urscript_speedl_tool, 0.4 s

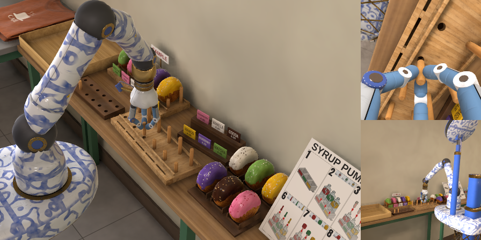R -81 1092 1391, 0 100 1, 84 0 55, 8, tips 0 -12 146, 10 6 146, -11 6 146. Base. Camera 1170, 2 61 79, 100 -3 0

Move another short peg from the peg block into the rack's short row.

speedl(in_tool([0.000, 0.000, 0.011, 0.00, -0.01, 0.00]), a=5)
rq_move(255)
set_thumb([0.000, 0.000, 0.000])
set_index([0.000, 0.000, 0.000])
set_middle([0.000, 0.000, 0.000])
set_base([0.000, 0.000, 0.000])
